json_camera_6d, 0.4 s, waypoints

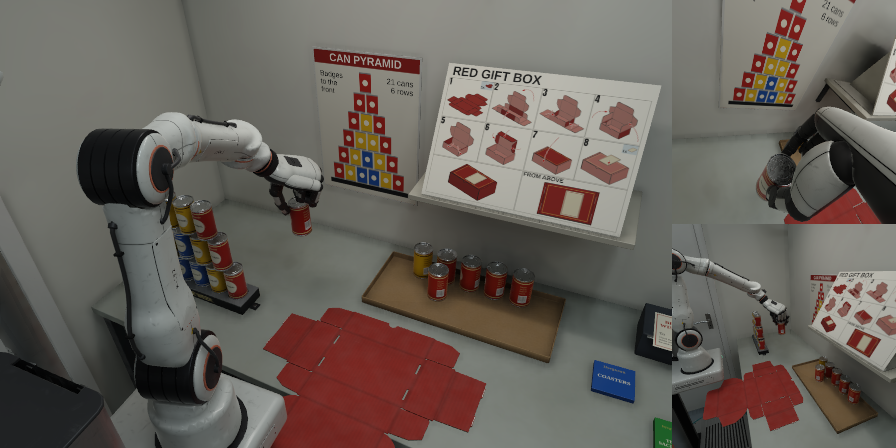R -95 -50 1334, -1 67 74, 91 -31 29, 28, tips 21 33 176, 22 101 178, 9 64 89, -14 61 80, -31 59 72. Base. Camera 1011, -6 -81 -58
{"arm": {"position": [-0.095, -0.050, 1.334], "rotation": [-0.421, -0.679, 0.601, 0.907, -0.307, 0.289], "gripper": 0.028, "thumb": [0.021, 0.033, 0.176], "index": [0.022, 0.101, 0.178], "middle": [0.009, 0.064, 0.089], "ring": [-0.014, 0.061, 0.080], "little": [-0.031, 0.059, 0.072]}, "base": [0.000, 0.000, 0.000]}

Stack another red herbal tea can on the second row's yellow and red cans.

{"arm": {"position": [-0.201, -0.114, 1.330], "rotation": [-0.751, -0.526, 0.398, 0.650, -0.486, 0.585], "gripper": 0.012, "thumb": [0.024, 0.061, 0.169], "index": [0.025, 0.074, 0.171], "middle": [0.009, 0.064, 0.088], "ring": [-0.014, 0.060, 0.080], "little": [-0.030, 0.059, 0.072]}, "base": [0.000, 0.000, 0.000]}
